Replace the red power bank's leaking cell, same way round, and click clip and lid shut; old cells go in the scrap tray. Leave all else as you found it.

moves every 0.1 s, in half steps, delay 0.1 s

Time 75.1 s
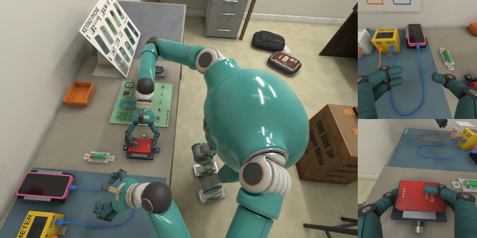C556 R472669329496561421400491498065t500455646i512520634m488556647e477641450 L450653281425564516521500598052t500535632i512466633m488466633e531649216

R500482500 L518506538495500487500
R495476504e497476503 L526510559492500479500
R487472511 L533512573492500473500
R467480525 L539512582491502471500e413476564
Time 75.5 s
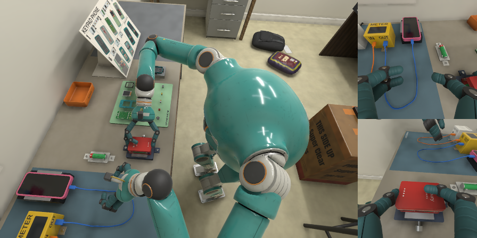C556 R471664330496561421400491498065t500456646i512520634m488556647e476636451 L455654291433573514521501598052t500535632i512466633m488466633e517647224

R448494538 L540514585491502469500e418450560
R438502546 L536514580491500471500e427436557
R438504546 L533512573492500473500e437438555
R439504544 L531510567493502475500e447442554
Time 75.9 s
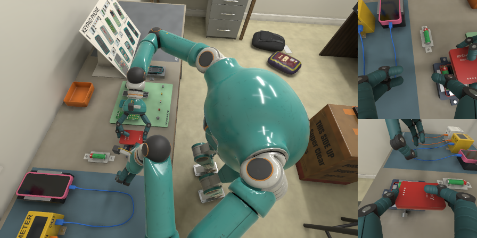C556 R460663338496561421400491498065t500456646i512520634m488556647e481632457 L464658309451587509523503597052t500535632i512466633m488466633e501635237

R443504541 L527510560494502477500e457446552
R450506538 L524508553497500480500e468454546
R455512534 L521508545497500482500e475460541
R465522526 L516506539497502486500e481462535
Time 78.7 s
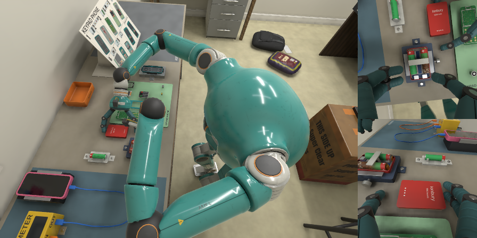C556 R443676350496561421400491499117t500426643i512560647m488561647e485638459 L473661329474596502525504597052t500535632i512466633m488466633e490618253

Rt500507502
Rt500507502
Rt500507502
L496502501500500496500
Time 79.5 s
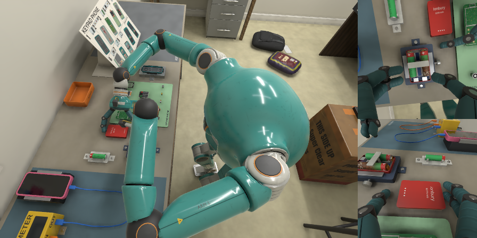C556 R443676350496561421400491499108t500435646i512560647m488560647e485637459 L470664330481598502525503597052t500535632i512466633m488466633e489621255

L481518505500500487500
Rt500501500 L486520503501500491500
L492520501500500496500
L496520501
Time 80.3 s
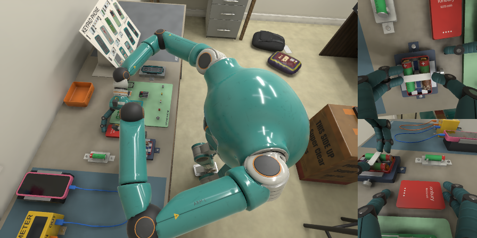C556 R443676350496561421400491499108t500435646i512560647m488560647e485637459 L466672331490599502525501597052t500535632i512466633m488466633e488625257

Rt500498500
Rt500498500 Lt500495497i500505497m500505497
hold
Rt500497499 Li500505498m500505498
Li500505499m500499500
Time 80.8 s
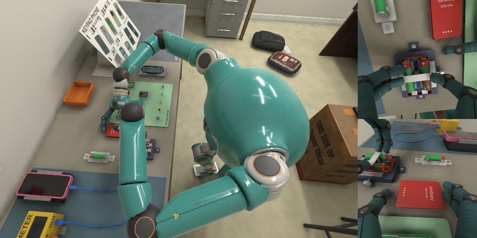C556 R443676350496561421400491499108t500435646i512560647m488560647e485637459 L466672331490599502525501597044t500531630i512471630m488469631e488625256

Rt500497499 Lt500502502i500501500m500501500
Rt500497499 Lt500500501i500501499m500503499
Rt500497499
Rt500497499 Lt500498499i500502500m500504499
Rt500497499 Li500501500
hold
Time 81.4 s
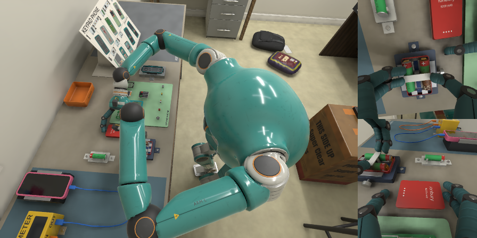C556 R443676350495561421400491499110t500432645i512560647m488560647e485638459 L466672331490599502525501597042t500531630i512474630m488470630e488625256

Lt500497498i500503500m500506499
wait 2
Lt500496499
L501496502t500495499i500502500m500507499
L501494502t500494498
R503498501 L500492500t500494497i500503499m500509498
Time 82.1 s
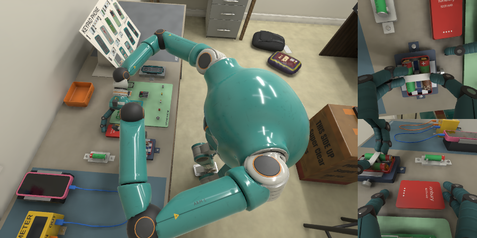C556 R443676350495561421400491499111t500432645i512560647m488560647e485638459 L466671331490599502525501597040t500531630i512477630m488470631e488625257

R503478501t500499500 L500492500
R503458501t500501500 L500494500t500496498i500501500m500508498
R504460505502510495500t500505501
R507474508505522490500t500508501i500496500m500496500 L498496501
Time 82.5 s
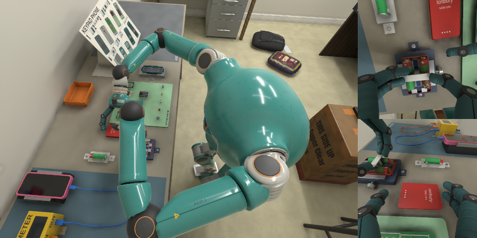C556 R443671350495562421400492500111t500432645i512560647m488560647e485633461 L466670331490599502525501597038t500530630i512479629m488470632e488624257

R508482510506528487500t500515500i500488500m500488500 L500496500
R509484512505532485500i500488500m500488500 L500496500
R509486514505532485500t500510500i500488500m500488500 L500496500
R511486513505532485500t500506500i500488493m500488493 L500494500
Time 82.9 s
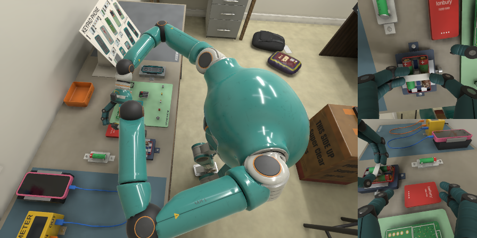C556 R445667353484566427402501522087t500446645i512550647m488550647e487626463 L466669331490599502525501597039t500530630i512479630m488470632e488623257

R510488511504532483500t500505500i500488490m500488490 L500492500
R508490510504532483500t500506500i500487485m500487485 L500488500
R507492508506532483500t500509495i500489489m500489489 L500480500501500504500
R508492505507532485500t500510492i500489494m500489494 L501474497503498507500
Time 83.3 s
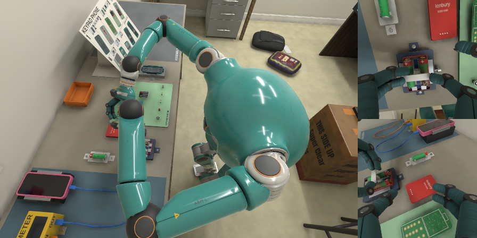C556 R447664356475572435411510545064t500452645i512533634m488533634e488622463 L466667331489599502525501597039t500530630i512479630m488470632e488622257

R510494503507532485500t500510489i500490498m500490498 L500472494502498512500
R510494503507534485500t500512488 L498470488504500516500
R509494501507534485500t500510492i500495500m500495500 L491472469506500521500
R510494498504532483500t500508495i500495500m500495500 L484478446506498523500
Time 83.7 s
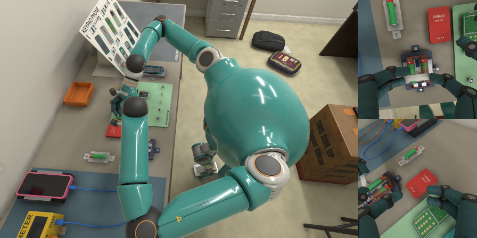C556 R448663357469578446427516567038t500467633i512523631m488523631e484622460 L466660329479598505525501597039t500530630i512479630m488470632e491619251

R521492492504532483500t500506498e472494472 L479484427508498527500t500496500i500499500m500508497
R530492484507532485500t500505500e462496461 L476488417507498530500
R538494475507532485500t500505500i500500499m500500499e452508445 L474490414507498531500
R541496466506532483500t500505499i500497499m500497499e444512435 L475492415507498530500
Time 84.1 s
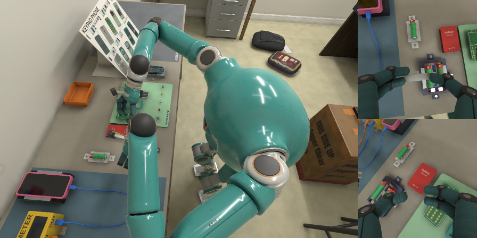C556 R453661355466584458448520583027t500475630i512519631m488519631e476622452 L460657313459591509523500597039t500531631i512478630m488471631e503619232

R542498459506532483500t500503500i500499500m500499500 L477492421507498530500
R541500455507532485500t500503498i500497499m500497499 L479492427506500528500
R540500453507532485500t500509496i500493497m500494497 L479492433505500526500
R539502456507532485500t500502500i500501500m500501500 L482494440506498521500e571492455
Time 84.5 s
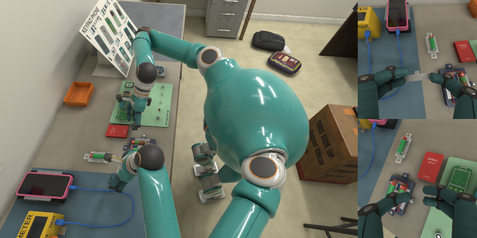C556 R463661346468590471472521594020t500479629i512517630m488517630e464624432 L455654295440579513522500598039t500531631i512478630m488471631e520621217

R535502461505530485500 L485494448504498518500
R530502465504526488500m500504502 L488494455504500518500
R525502469505522490500 L488496462504500516500
R521500475503518490500i500501501e491484452 L490496467502498512500
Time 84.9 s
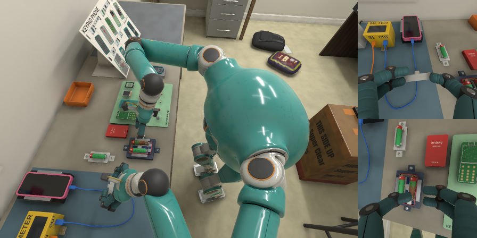C556 R470662338472594481495518598020t500481629i512518630m488518630e459623415 L452653285430569516521500598039t500531631i512478630m488471631e533619211

R516500481502514493500e494478468 L491496476503498507500
R510500488502510495500e497478480 L494498483502500506500
R506500493
L501500497501500502500
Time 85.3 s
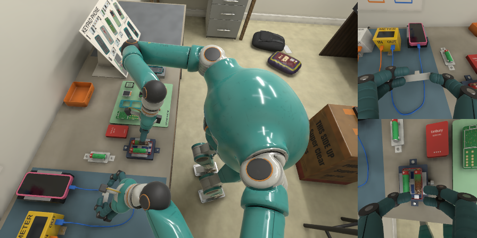C556 R473662335474596486505516599020t500481629i512518631m488518630e458619410 L450652280426565516521500598039t500531631i512478630m488471631e538618209

L500500500
R500500500
hold
hold
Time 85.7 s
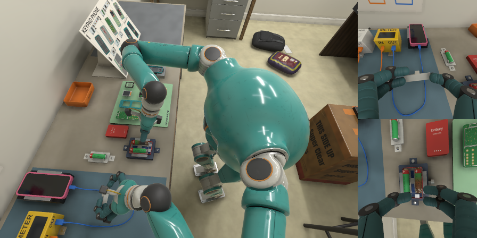C556 R473662335475596486505516599020t500481629i512518631m488518630e458619410 L450652280425565516521499598039t500531631i512478630m488471631e538618209

hold
R493510498499500492500
R487520499498500484500
R484524502497498482500
R485524499497496482500
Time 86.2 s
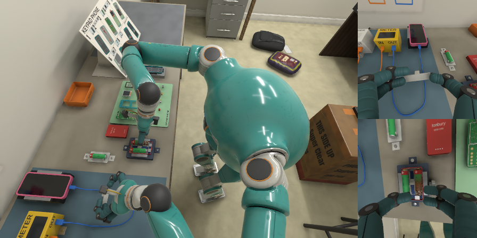C556 R471665335484598485506516599020t500481629i512518631m488518630e459623414 L450652280425565516521499598039t500531631i512478630m488471631e538618209

R485522499498498484500
R487520500499498485500
R489520500500498487500
R491520499500498487500
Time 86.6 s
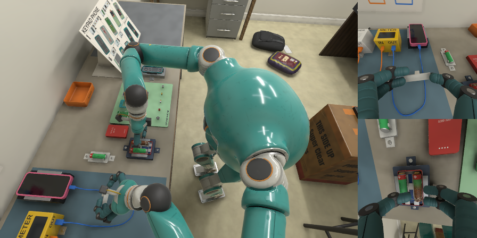C556 R469670334496599484506516599020t500481629i512518631m488518630e459627416 L450652280425565516521499598039t500531631i512478630m488471631e538618209

R496520500
R498520501
R500518500
R500514500
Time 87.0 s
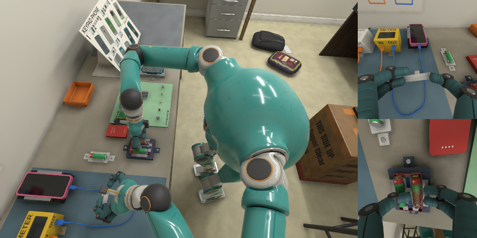C556 R468674334499599484506516599020t500481629i512518631m488518630e460630417 L450652280425565516521499598039t500531631i512478630m488471631e538618209

R500508500
hold
Rt500504501i500496500m500496501
Rt500505501i500495500
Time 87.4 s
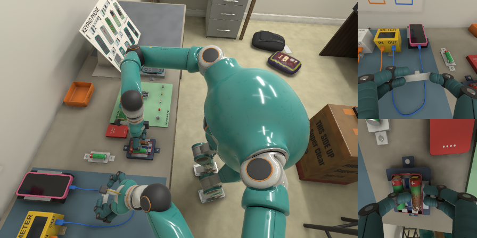C556 R468675334499599484506516599019t500481629i512518631m488518631e460630417 L450652280425565516521499598039t500531631i512478630m488471631e538618209

Ri500495500m500495500
Rt500499500i500495500m500495500
Rt500501499i500499499m500498499
Rt500502498i500498498m500498498
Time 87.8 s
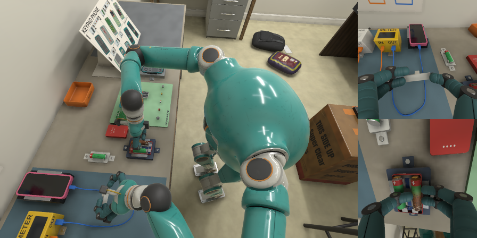C556 R468675334499599484506516599014t500483630i512514631m488514631e460630417 L450652280425565516521499598039t500531631i512478630m488471631e538618209

Rt500505498i500498498m500497498
Ri500497499
Rt500505498m500496498
Ri500496498m500495498
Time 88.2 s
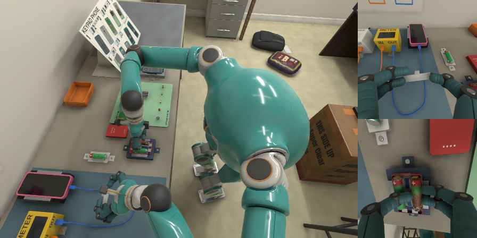C556 R468675334499599484506516599014t500483629i512514631m488514631e460630417 L450652280425565516521499598039t500531631i512478630m488471631e538618209

Rt500506498
hold
R500500500t500507497i500495498m500494497
R500496500
R500492500t500508496i500494497m500493496
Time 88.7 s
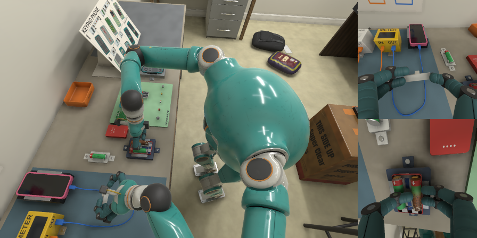C556 R468675334499599484506516599013t500484630i512514631m488514631e460630417 L450652280425565516521499598039t500531631i512478630m488471631e538618209

R500488500
R500482500i500493497m500493497
R500476500
R500468500500500506500
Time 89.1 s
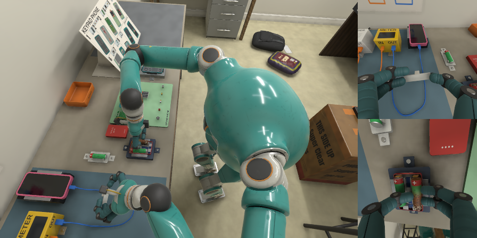C556 R468672334499599484506516599012t500484630i512514631m488514631e460628416 L450652280425565516521499598039t500531631i512478630m488471631e538618209

R501460502501500515500
R493452509502500523500
R479450518502502527500
R463454533501502532500
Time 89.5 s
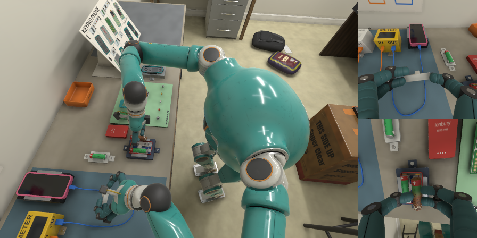C556 R467662336486598485504516599012t500484630i512513631m488513631e459621417 L450652280425565516521499598039t500531631i512478630m488471631e538618209

R448460545502500533500
R444468551504500533500
R442476551503502531500
R435482554506502528500
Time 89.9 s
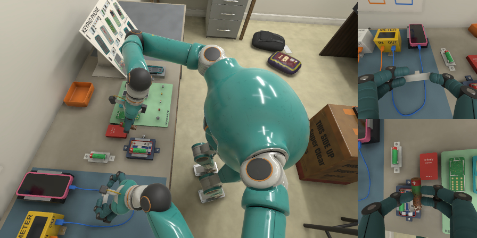C556 R455654345463592486501516599012t500484630i512513631m488513631e462616427 L450652280425565516521499598039t500531631i512478630m488471631e538618209

R429488561508500522500e525486557
R427496561508502522500e527488556
R426500564508502521500
R425500562510502515500
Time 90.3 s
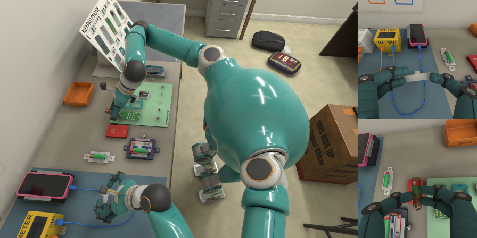C556 R438652358447584491499511599012t500484630i512513631m488513631e468614439 L450652280425565516521499598039t500531631i512478630m488471631e538618209

R425500562510500509500 L500500500
R425500562508500493500
R421498563509500478500
R422500561509500473500
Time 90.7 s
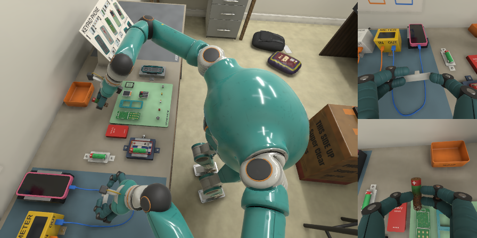C556 R421652372447585497500504600012t500484630i512513631m488513631e472613445 L450652280425564516521499598039t500531631i512478630m488471631e538618209

R422502561508500476500
R426506559506500481500
R428512559504498488500
R435518554502498499500t500508495i500494497m500494497
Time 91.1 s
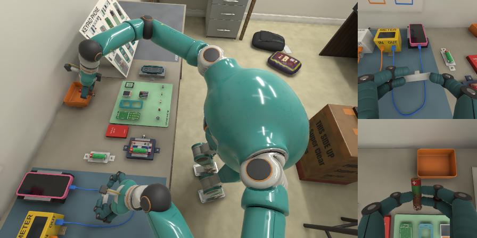C556 R404653385463593501500498600012t500484630i512513631m488513631e470614443 L450652280425565516521499598039t500531631i512478630m488471631e538618209

R445520548499498509500
R455518540499498513500
R463516533498498511500
R472512523497498510500
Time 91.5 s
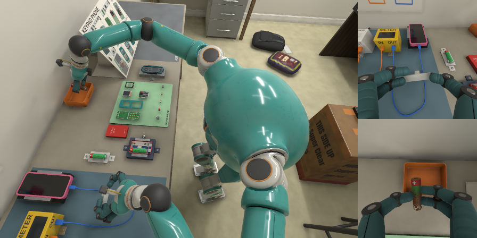C556 R392658395458591500498499600012t500484630i512513631m488513631e471616445 L450652280425565516521499598039t500531631i512478630m488471631e538618209

R480508516
R490504508
R497504503
R498502501501500502500
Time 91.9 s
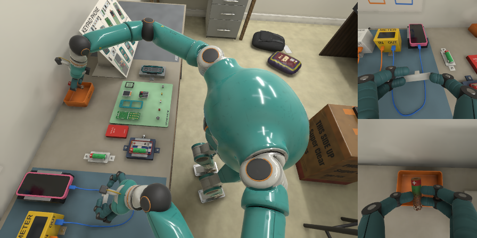C556 R389659397455589499497500600012t500484630i512513631m488513631e472617446 L450652280425565516521499598039t500531631i512478630m488471631e538618209

hold
hold
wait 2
R493518505498502501500
R486536507
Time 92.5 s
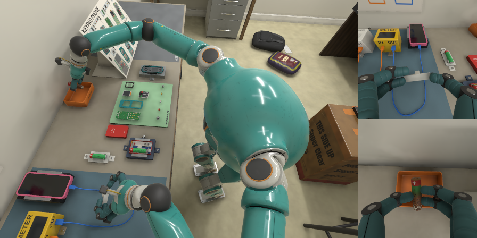C556 R388660398455589499497500600012t500484630i512513631m488513631e472618446 L450652280425565516521499598039t500531631i512478630m488471631e538618209

R487544505
R492542501
R498536501
R500530500
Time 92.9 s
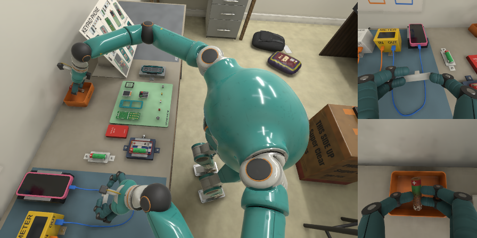C556 R386669398455589499498501600012t500484630i512513631m488513631e471622446 L450652280425565516521499598039t500531631i512478630m488471631e538618209

R500524500
R500518500t500507496i500495498m500496498
R501510502t500502498i500498499m500498499
Rt500499500i500501500m500501500
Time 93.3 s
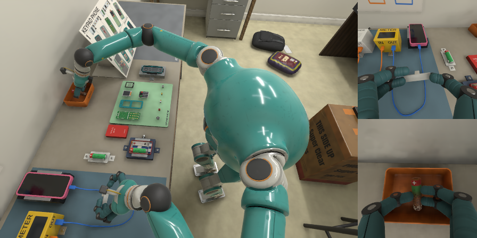C556 R386674398454589499498501600012t500484630i512513631m488513631e472623446 L450652280425565516521499598039t500531631i512478630m488471631e538618209

R500500500t500497500i500502500m500502500
Rt500496500i500504500m500504500
Ri500505500m500505500
hold
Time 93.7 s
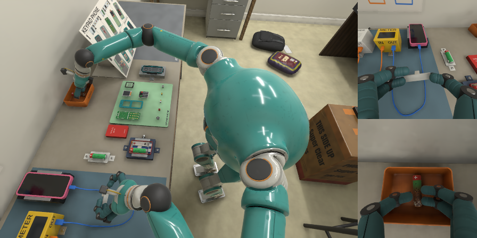C556 R386674399454589499498501600017t500481630i512516631m488516631e472623446 L450652280425565516521499598039t500531631i512478630m488471631e538618209

hold
hold
hold
R502478499e500484500
R506454498
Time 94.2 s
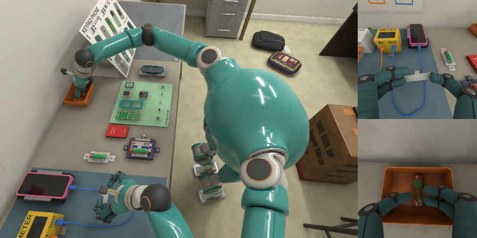C556 R386674398455589499498501600021t500480630i512519631m488519631e472622446 L450652280425565516521499598039t500531631i512478630m488471631e538618209

R510434492
R516428479501502497500
R526436454503504497500
R536452429504504499500
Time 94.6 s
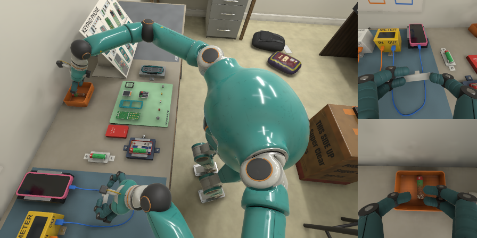C556 R389659395455589500499500600021t500480630i512519631m488519631e470616444 L450652280425565516521499598039t500531631i512478630m488471631e538618209

R541464416503502501500
R545476413498502505500
R547486414493502511500
R551494413491500516500
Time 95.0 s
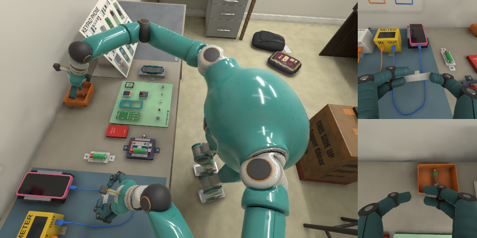C556 R399652377452588500501500600021t500480630i512519631m488519631e467615438 L450652280425565516521499598039t500531631i512478630m488471631e538618209

R551498413489498517500
R549500414490498514500e484506470
R548500412491500499500e478498453
R546500412491500482500
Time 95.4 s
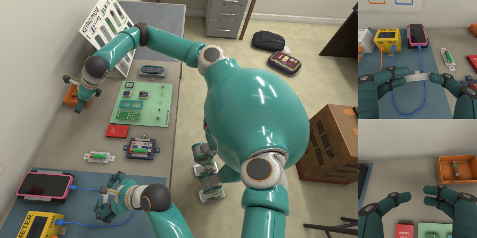C556 R410652358443582494500507600021t500480630i512519631m488519631e464616431 L450652280425565516521499598039t500531631i512478630m488471631e538618209

R545500413493498475500
R546504412495498474500
R547514414499500475500
R544522418502502476500
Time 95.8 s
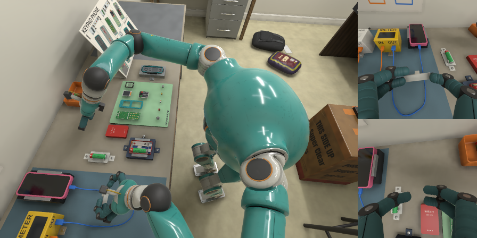C556 R421652339459591490501511599021t500480630i512519631m488519631e459616414 L450652280425565516521500598039t500531631i512478630m488471631e538618209

R537532428506502481500
R532536441510502486500
R526536450510502488500
R521530458507502491500
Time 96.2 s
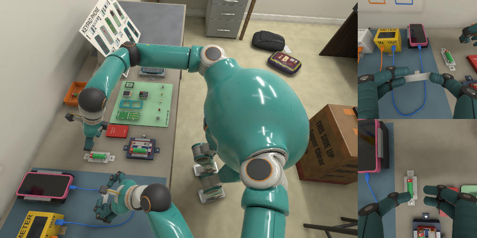C556 R430659324471596496504505600021t500480630i512519631m488519631e458618397 L450652280425565516521500598039t500531631i512478630m488471631e538618209

R515522471504502494500
R510516481505502496500
R507508489
hold
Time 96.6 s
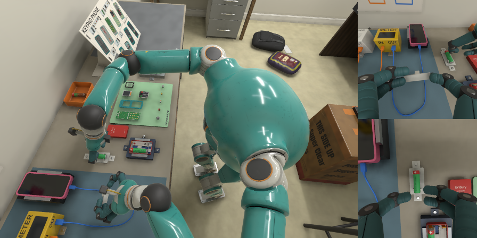C556 R433664319476597501506500600021t500480630i512519631m488519631e458620391 L450652280425565516521499598039t500531631i512478630m488471631e538618209

R500500500
hold
hold
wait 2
R494512500499500492500
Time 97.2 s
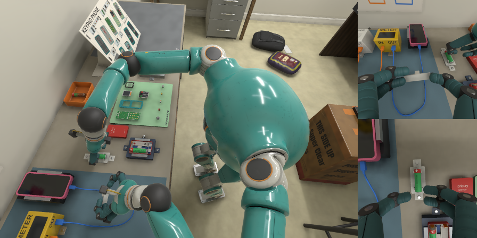C556 R433664318476597501506500600021t500480630i512519631m488519631e458620391 L450652280425565516521499598039t500531631i512478630m488471631e538618209

R487522500498500484500
R484526502499500481500
R484526504499500481500
R486524503497500482500
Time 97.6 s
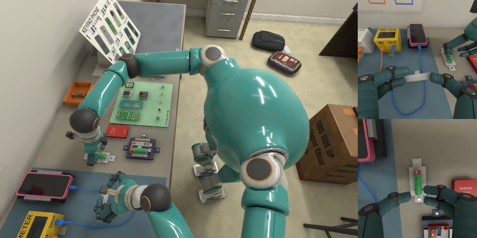C556 R430669319489599501506500600021t500480630i512519631m488519631e458623389 L450652280425565516521499598039t500531631i512478630m488471631e538618209

R486522503498500484500
R490522502500500487500
R494520500498500490500
R494520500
